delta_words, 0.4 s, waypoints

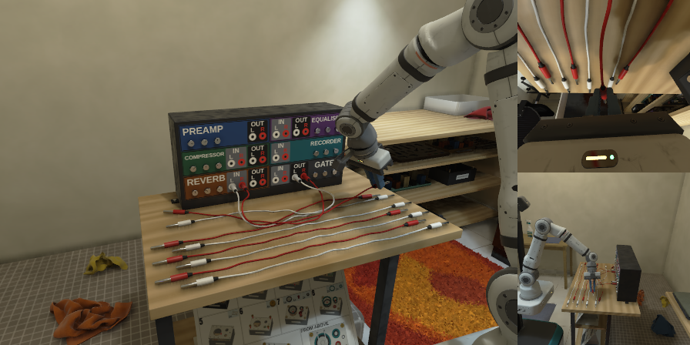R 325 349 847, 45 85 28, -53 -1 85, 11. Base. Camera 422, 0 35 94, 100 1 0

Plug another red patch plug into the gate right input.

R left 74 up 56 near 25 ccw 27 close 11 B500500500
